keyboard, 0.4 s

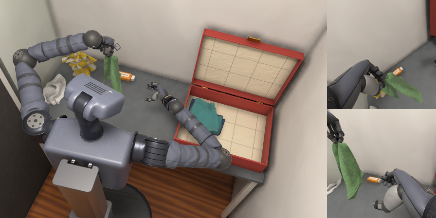R 6 1292 944, -73 64 24, 13 -20 97, 52, tips 15 13 124, 21 80 125, 4 80 126, -12 81 122, -28 83 109. L -187 1121 1037, 0 100 0, -30 0 -95, 0, tips 15 -43 122, 19 -58 125, 4 -57 125, -13 -52 121, -28 -53 109. Base. Camera 1484, 6 83 55, 100 -7 0

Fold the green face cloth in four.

L> d1 x1
